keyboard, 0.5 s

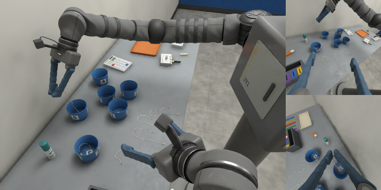R -312 471 490, -35 80 -49, -82 0 58, 4. L 14 435 285, -43 57 70, 83 -6 56, 124. Camera 678, 0 70 71, 100 0 0

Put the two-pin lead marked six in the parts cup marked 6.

R> d19 f69 s18 i2 l1 x4
